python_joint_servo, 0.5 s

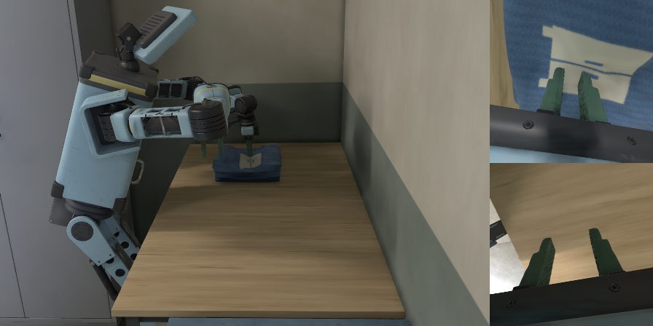R joints 120 42 -91 132 98 -84 12, 340 -128 232, 1 8 -100, 98 -20 -1, 44. L joints 97 42 -87 95 79 -83 43, 522 223 104, 5 -2 -100, 18 98 -1, 19. Torso joints 458. Base. Camera 213 -1871 831, 13 93 -34, 99 -15 -3
right.servo_j([2.088, 0.733, -1.592, 2.309, 1.716, -1.474, 0.205])
right.gripper.move(0.044)
left.servo_j([1.699, 0.740, -1.511, 1.666, 1.373, -1.452, 0.749])
left.gripper.move(0.019)
torso.move(0.458)
base.move(0.000, 0.000, 0.000)

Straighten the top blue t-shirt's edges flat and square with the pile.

left.servo_j([1.728, 0.522, -1.513, 1.324, 1.375, -1.414, 0.627])
left.gripper.move(0.009)
